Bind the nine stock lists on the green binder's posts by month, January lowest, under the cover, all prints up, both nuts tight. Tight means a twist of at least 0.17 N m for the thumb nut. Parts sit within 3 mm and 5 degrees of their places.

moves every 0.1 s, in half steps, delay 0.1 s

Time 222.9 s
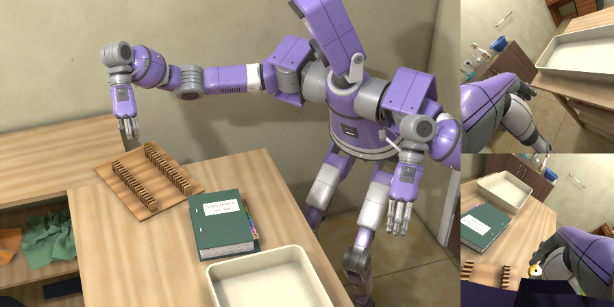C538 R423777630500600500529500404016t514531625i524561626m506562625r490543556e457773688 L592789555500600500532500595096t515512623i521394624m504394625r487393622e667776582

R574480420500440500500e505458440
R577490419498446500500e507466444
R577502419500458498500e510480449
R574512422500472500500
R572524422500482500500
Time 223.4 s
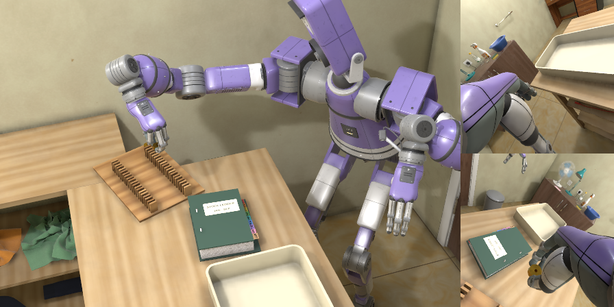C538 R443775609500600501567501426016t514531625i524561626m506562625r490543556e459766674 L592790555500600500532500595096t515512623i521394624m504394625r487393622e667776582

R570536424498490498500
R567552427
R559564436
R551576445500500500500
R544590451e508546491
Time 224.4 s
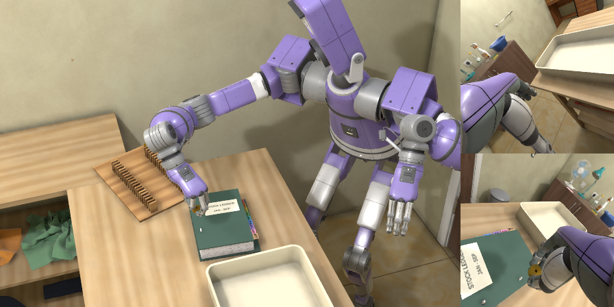C538 R466811584500600500570500429016t514530625i524561626m506562625r490543556e464787665 L592789555500600500532500595096t515512623i521394624m504394625r487393622e668776582

R507556493
R505540495
hold
R500504500
hold
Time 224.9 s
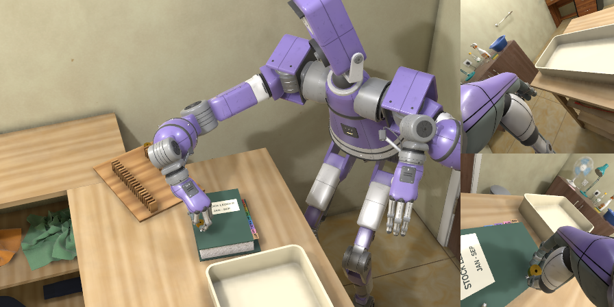C538 R467819583500600500570500429016t514530625i524561626m506562625r490543556e465791665 L592789555500600500532500595096t515512623i521394624m504394625r487393622e668776582

hold
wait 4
Re495490505
Re490474510
Re487464516
Re487460514
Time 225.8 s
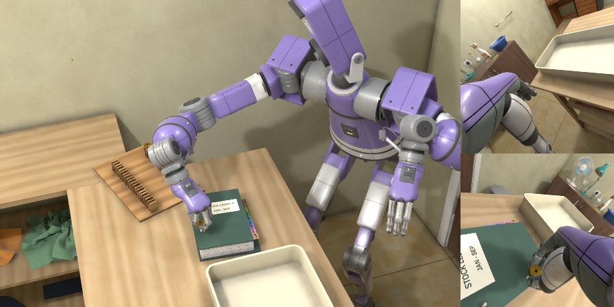C538 R467819583500600500570500429016t514530625i524561626m506562625r490543556e463787667 L592789555500600500532500595096t515512623i521394624m504394625r487393622e668775582

Re488458512
Re490458510
Re493460507
Re495458507
Re497458507
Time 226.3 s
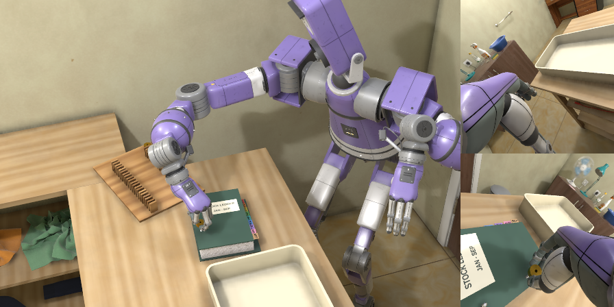C538 R467819583500600500570500429016t514530625i524561626m506562625r490543556e460776669 L592789555500600500532500595096t515512623i521394624m504394625r487393622e668776582

Re498458502
Re500456500
Re500464498
hold
hold
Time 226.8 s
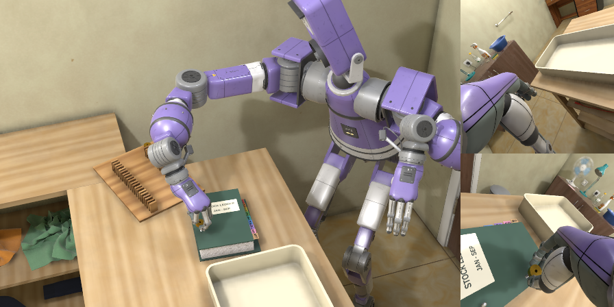C538 R467820583500600500570500429016t514530625i524561626m506562625r490543556e460767669 L592790555500600500532500595096t515512623i521394624m504394625r487393622e667776581

hold
hold
R502508502
R502516502
R502518502
R500514500
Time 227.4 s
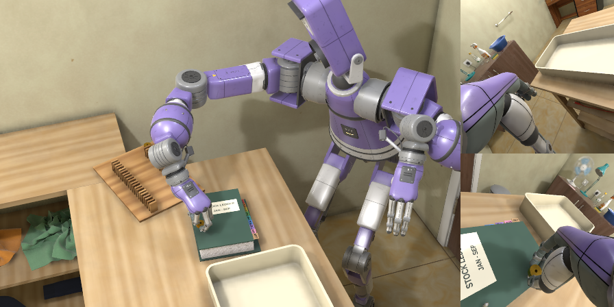C538 R467821583500600500570500429016t514530625i524561626m506562625r490543556e460768670 L592789555500600500532500595096t515512623i521394624m504394625r487393622e667776581

R500512500
R500510500500504500500
R500506500500526500500e495488517
R500502500500550500500
R500500500500566500500
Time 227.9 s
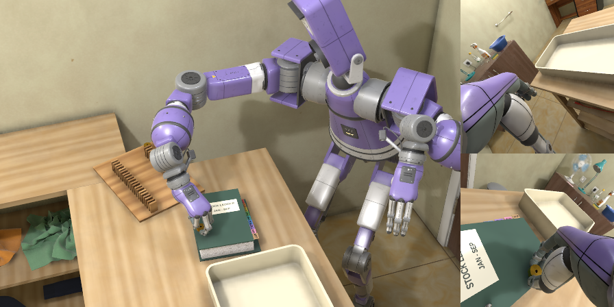C538 R467824583500600500561500421016t514530625i523560626m506562625r490543556e459766673 L592789555500600500532500595096t515512623i521394624m504394625r487393622e667776581

R500500500500576500500e497454536 Le500502500
R500500500500576500500
R500500500498574500500
R500500500500572500500e504472499
R502502500502574498500e501500494
